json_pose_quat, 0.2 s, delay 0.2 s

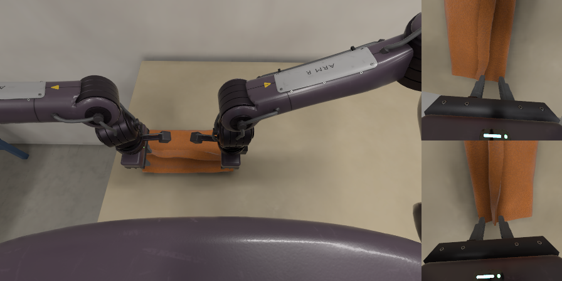R 388 -49 262, 17 0 -99, 99 0 17, 30. L 385 197 266, 15 0 -99, -99 1 -15, 30. Base. Head 0 60. Camera 122 2 830, 49 0 -87, 0 -100 0
{"right": {"position": [0.388, -0.049, 0.262], "rotation": [0.058, 0.705, 0.704, 0.060], "gripper": 0.030}, "left": {"position": [0.385, 0.197, 0.266], "rotation": [0.051, -0.702, 0.708, -0.052], "gripper": 0.030}, "base": [0.000, 0.000, 0.000], "head": [0.000, 1.049]}

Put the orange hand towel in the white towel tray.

{"right": {"position": [0.403, -0.038, 0.285], "rotation": [-0.014, 0.709, 0.704, 0.050], "gripper": 0.061}, "left": {"position": [0.407, 0.176, 0.283], "rotation": [0.068, -0.704, 0.706, 0.042], "gripper": 0.064}, "head": [-0.002, 1.050]}
